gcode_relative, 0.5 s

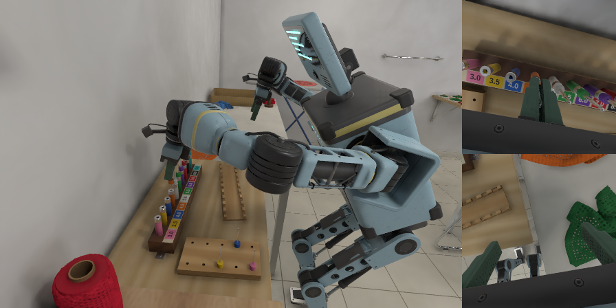R 396 -250 227, 26 0 -97, 0 -100 0, 110. L 653 198 154, 26 1 -97, 1 -100 -1, 3. Base. Camera 429 841 567, 5 -89 -45, -100 -8 4

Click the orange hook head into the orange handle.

T2 G91 G1 X1.1 Y1.1 Z-4.2 A0.1 B0.1 C-0.2 S0.0
